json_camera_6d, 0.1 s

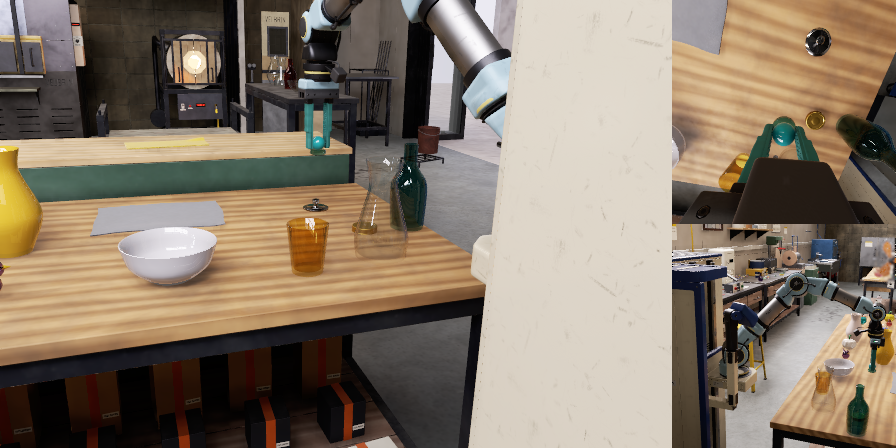R -40 -181 1265, -3 95 31, 89 -12 43, 30. Camera 415, 2 -95 -30
{"arm": {"position": [-0.040, -0.181, 1.265], "rotation": [-0.448, -0.285, 0.848, 0.894, -0.116, 0.433], "gripper": 0.030}}

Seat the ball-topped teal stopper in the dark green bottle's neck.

{"arm": {"position": [0.000, -0.217, 1.262], "rotation": [-0.448, -0.281, 0.849, 0.894, -0.117, 0.433], "gripper": 0.000}}
